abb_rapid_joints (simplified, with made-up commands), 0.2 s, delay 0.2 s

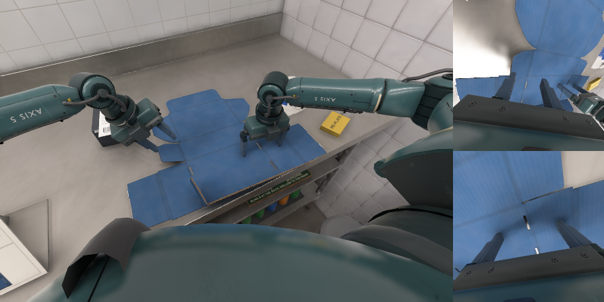R joints 62 60 -79 103 -107 79 -132, 431 -297 15, 1 0 -100, -7 -100 0, 110. L joints 84 18 -99 78 -79 57 -124, 511 -29 83, 1 -43 -90, 0 -90 43, 50. Torso joints 487. Base. Head -24 51. Camera 97 -30 509, 57 -26 -78, -41 -91 0
T_ROB_R: MoveAbsJ [61.5,59.7,-79.4,103.0,-107.4,79.1,-132.1], v10, fine, tool0;
T_ROB_R: g_MoveTo 109.7;
T_ROB_L: MoveAbsJ [84.4,18.2,-98.7,78.2,-79.1,56.6,-124.5], v10, fine, tool0;
T_ROB_L: g_MoveTo 50.2;
Set_torso [487.1];
Set_base [0.0,0.0,0.0];
Set_head [-24.2,51.2];

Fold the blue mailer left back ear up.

T_ROB_R: MoveAbsJ [60.8,59.1,-80.2,102.2,-108.0,78.4,-132.6], v30, fine, tool0;
T_ROB_R: g_MoveTo 109.9;
T_ROB_L: MoveAbsJ [83.6,19.6,-98.5,78.5,-78.9,56.2,-125.8], v30, fine, tool0;
